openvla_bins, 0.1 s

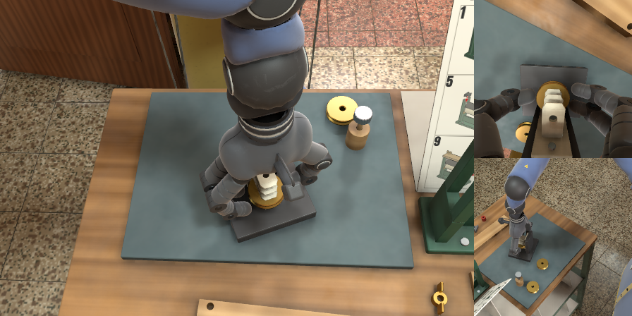R 42 49 656, 6 50 86, -95 29 -11, 54, tips 0 -39 163, 15 38 165, -15 38 165. Camera 642, -7 -51 -86

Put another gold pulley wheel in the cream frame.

127 124 121 128 128 128 92 128 127 129 128 128 128 128 128 128
